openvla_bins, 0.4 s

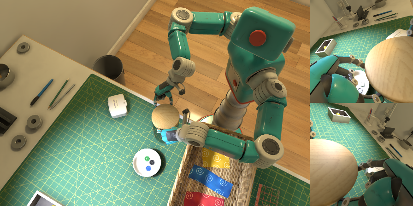R 30 2 971, 9 77 63, -100 7 5, 28, tips 13 2 83, 18 56 84, 4 24 47, -6 22 45, -13 23 41. L 43 98 926, -1 -1 100, 98 -21 1, 25, tips 13 -5 82, 18 -55 82, 4 -24 48, -6 -22 45, -13 -22 41. Camera 1060, -5 -42 -91

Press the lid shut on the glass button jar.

121 124 133 108 124 106 102 124 128 128 122 132 127 128 128 128 128 128 128 128 128 128 127 116 113 120 129 130 113 124 131 128 122 119 129 128 128 128 128 128 128 128 128 128
